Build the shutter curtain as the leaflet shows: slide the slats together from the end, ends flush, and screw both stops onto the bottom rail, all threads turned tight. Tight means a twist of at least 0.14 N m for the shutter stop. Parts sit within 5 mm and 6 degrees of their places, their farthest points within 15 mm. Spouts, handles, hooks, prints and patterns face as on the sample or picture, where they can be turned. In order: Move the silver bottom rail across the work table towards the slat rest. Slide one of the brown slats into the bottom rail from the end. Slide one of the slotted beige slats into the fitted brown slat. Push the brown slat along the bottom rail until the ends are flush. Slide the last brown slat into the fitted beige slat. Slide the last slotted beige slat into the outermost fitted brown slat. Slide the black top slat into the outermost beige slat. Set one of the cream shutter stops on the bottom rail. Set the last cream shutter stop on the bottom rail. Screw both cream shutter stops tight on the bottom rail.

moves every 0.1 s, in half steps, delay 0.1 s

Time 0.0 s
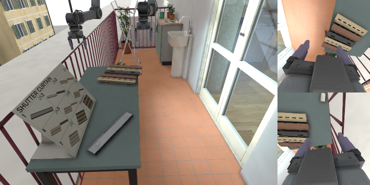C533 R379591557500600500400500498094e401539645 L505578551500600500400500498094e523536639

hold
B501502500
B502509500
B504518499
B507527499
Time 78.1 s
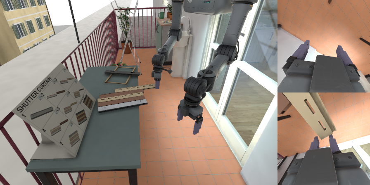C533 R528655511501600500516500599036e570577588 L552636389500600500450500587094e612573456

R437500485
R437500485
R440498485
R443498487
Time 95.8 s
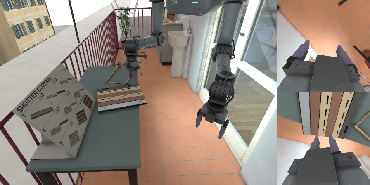C533 R484621480500600500443500582034e526577556 L577636379500600500424500565094e610574463

B505496512
hold
hold
hold
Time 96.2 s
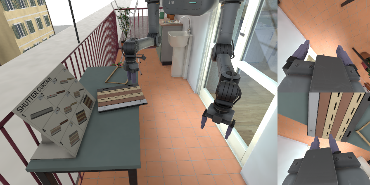C533 R484621476500600500441500580034e525577554 L580636379500600500421500562094e610574464

hold
hold
hold
R500504500 L500504500
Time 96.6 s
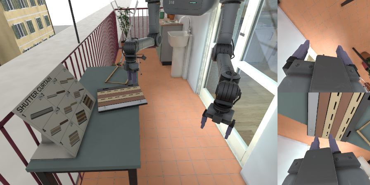C533 R484621476500600500441500580034e525577554 L580636379500600500421500562094e610574464

R500514500e500514500 L500514500e500514500
R500530500e500532500 L500530500e500532500
R500544500e500542500 L502544501e500542500
R500552500e496542503 L500552500e501542498
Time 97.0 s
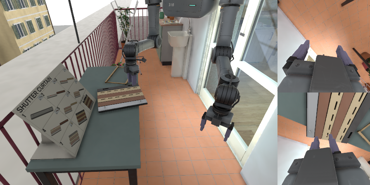C533 R484628476500600500441500580034e524583554 L580643379500600500421500562094e610579463

R500548500e498542503 L500548500e501540498
R500542500e500540500 L500542500e500540500
R500538500e501540498 L500538500e499540502
R500536500e503540499 L500536500e499540502
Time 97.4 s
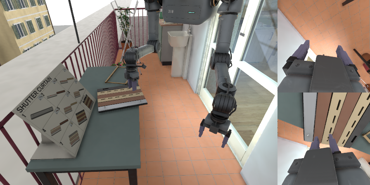C533 R484638476500600500441500580034e524592555 L580653379500600500421500562094e610588463

R500526500e505540496 L500526500e499540502
Re504524497 L500512500e499524502
hold
hold
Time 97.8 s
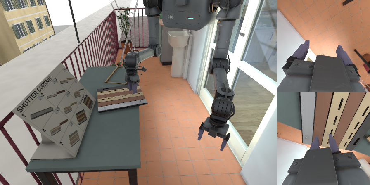C533 R484641476500600500441500580034e525597554 L580656379500600500421500562094e610594464

hold
hold
R500502500
R500502500
Le505498491
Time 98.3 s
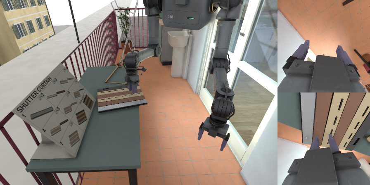C533 R484641476500600500441500580034e524597554 L580656379500600500421500562094e610593464

hold
Le506496485
Le505494480
Le505494480
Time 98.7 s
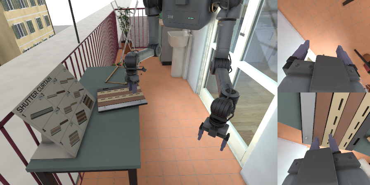C533 R484641476500600500441500580034e524597554 L580656379500600500421500562094e611593460

Le506492478
Le506490476
Le507490474
Le510488474
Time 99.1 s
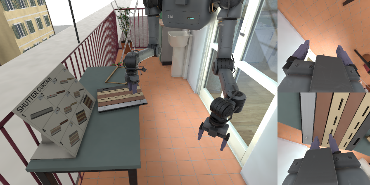C533 R484641476500600500441500580034e524597554 L580656379500600500421500562094e613591455

Le512486470
L498500499e516484468
Le519484467
Le520482465
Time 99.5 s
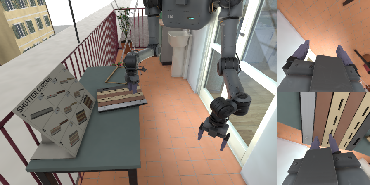C533 R484641476500600500441500580034e524597554 L580656379500600500421500562094e617587449

Le524480465
Le527478465
Le527476465
Le528476467
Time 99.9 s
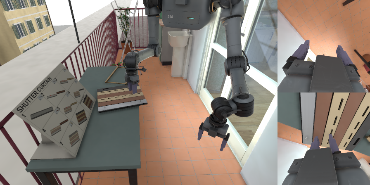C533 R484641476500600500441500580034e524597554 L580656379500600500421500562094e622583441

Le528474467
Le526472466
Le525470468
R497500501500502500500 L500494500e520472472
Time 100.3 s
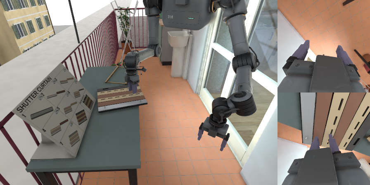C533 R484641476500600500441500580034e524597554 L580656379500600500421500562094e628577434

R489500503501506498500 L500484500e515480481
R477500508500512496500 L498468499e514476478
R463500513502522492500 L495448497e529448457
R450500516503528490500 L491434504e538422441
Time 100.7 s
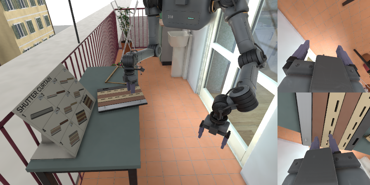C533 R479641478503600501449501586034e525597552 L579649379500600500421500562094e633569427

R444498514501532489500 L477434524e530418443
R439500519501534489500 L464444544e514428455
R437500522501534489500 L455460552e497448469
R438500520500534488500 L455472548e488466477
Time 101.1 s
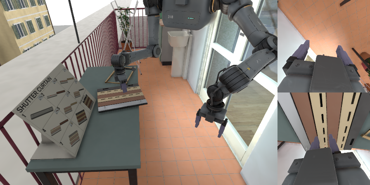C533 R466641482512599500472504596034e522595545 L573637386500600500421500562094e636554417

R437500518499536490500 L467480534e485480485
R438498516499536490500 L479488521e489488491
R438498516497536489500
R437500518497534489500
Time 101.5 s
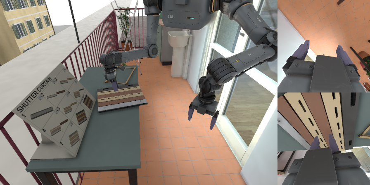C533 R452641486520598493500507600034e516593539 L568634391500600500421500562094e634551415

R437500518496534491500 L500500500
R438498516496536491500
R438498516494536490500
R437500515493536492500
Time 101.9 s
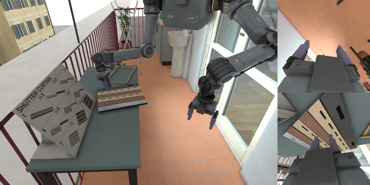C533 R438641489525595484528509596034e507591534 L568634391500600500421500562094e634551415

R436500517493536492500
R436498517493534492500
R435498514493534492500
R432498515492536493500
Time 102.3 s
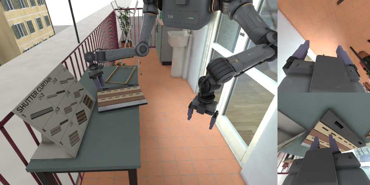C533 R424641493526592471553511584034e497587531 L568634391500600500421500562094e634551415

R434498516490536494500
R434498516490536494500
R435500514491536495500
R432498515491536495500
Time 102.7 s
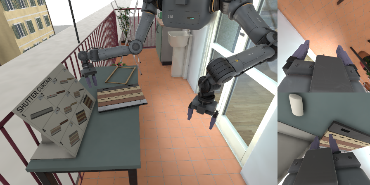C533 R409641496521588458575514565034e487582529 L568634391500600500421500562094e634551415

R432498515490536494500
R431498516490536497500
R437500515491536500500
R448506512491530500500
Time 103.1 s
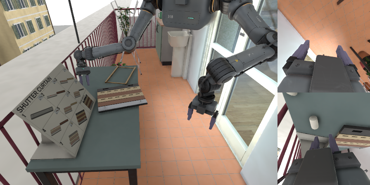C533 R394640499510584447590515541034e477576529 L568634391500600500421500562094e634551415

R466516508494520499500
R481518505498510499500
R494512503
R497504501
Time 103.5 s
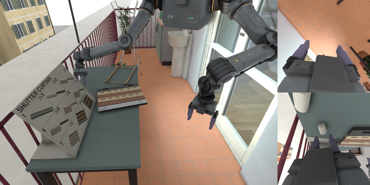C533 R389643501506582444594515532034e473574531 L568634391500600500421500562094e634551415

hold
hold
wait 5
R502500501
hold
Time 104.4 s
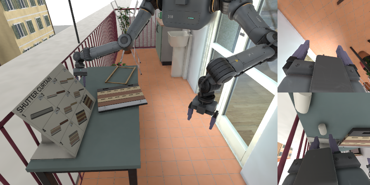C533 R389643501506583444594515532034e473574531 L568634391500600500421500562094e634551415

hold
hold
R498510499
R498520499497502501500
R496528500
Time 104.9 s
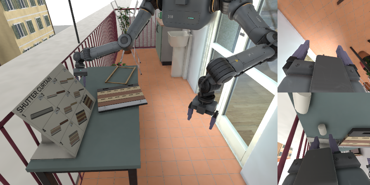C533 R389645501506582444594515532034e472574531 L568634391500600500421500562094e634551415

R496532500
R494528499
R496520500
R498512499
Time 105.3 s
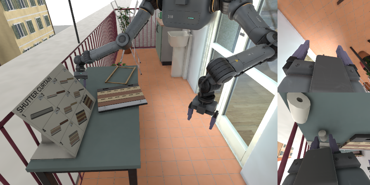C533 R388651500505582443594516531034e469572534 L568634391500600500421500562094e634551415

R500504500
hold
hold
R500500500500500500465
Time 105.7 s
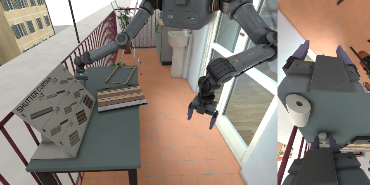C533 R388652500505582443594516531034e469572534 L568634391500600500421500562094e634551415

hold
hold
hold
hold
hold
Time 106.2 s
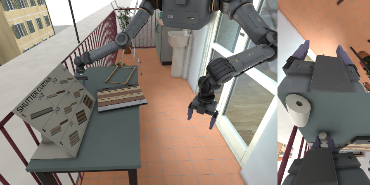C533 R388652500505582443594516531026e469572534 L568634391500600500421500562094e634551415

R502498501
R502484501
R506470501
R510458499502500501500
R517454498506496501500
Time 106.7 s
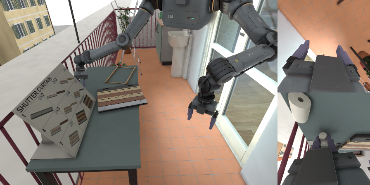C533 R389648501504582443594516531026e473574531 L568634391500600500421500562094e634551415

R529464498513488505500
R540478497521484507500
R549492495525480509500
R550502493525476512500
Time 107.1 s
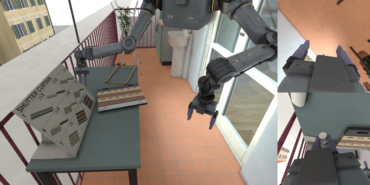C533 R396640500505589454590516541026e484581530 L568634391500600500421500562094e634551415

R546504491527476513500
R544504488527478513500
R543502485526478515500
R539502483525478516500
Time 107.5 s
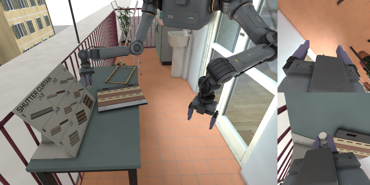C533 R406641498502597474579514559026e493588537 L568634391500600500421500562094e634551415

R537502479524478518500
R535500474523478520500
R535500469521476519500
R532500467521478521500
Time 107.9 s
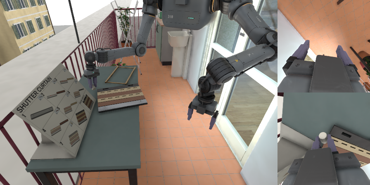C533 R414641493490599492566512575026e495592547 L568634391500600500421500562094e634551415

R529498464520478522500
R529500461520478522500
R527498456520480522500
R526496453519480524500
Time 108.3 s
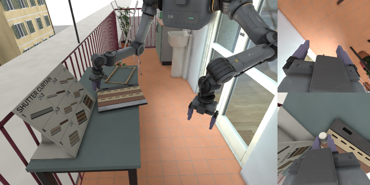C533 R421641485474596505550509586026e488590554 L568634391500600500421500562094e634551415

R526498453516478525500
R526498453516478525500
R527496451515480527500
R526496450512480527500
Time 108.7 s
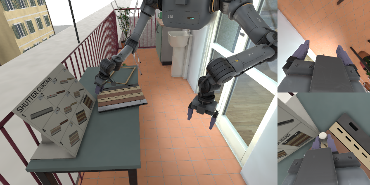C533 R427640474454588511534506594026e478585552 L568634392500600500421500562094e634551415

R526498450512480527500
R528496449512480527500
R527494448509480528500
R527494448508480527500
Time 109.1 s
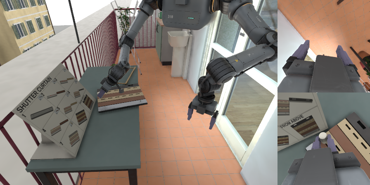C533 R433640463434574510519503598026e471577543 L568634391500600500421500562094e634551415

R528496449507480529500e487468445
R528496449507480529500e496470442
R524502454504484525500e509480443
R522512462502486522500
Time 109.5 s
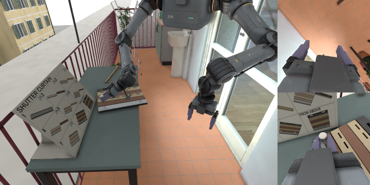C533 R438639452418558503504501600026e470571530 L568634391500600500421500562094e634551415

R514522476501490514500
R506528490
R501520498
hold
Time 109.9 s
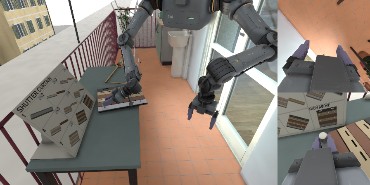C533 R441643447413550499498500600026e475572525 L568634391500600500421500562094e634551415

R500502500500500500500
hold
R502500501
hold
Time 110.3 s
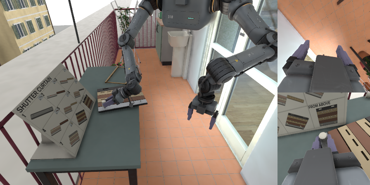C533 R441644447414550498498500600026e475572525 L568634391500600500421500562094e634551415

hold
hold
R500504500499500497500
R503508499500500496500
R503510499
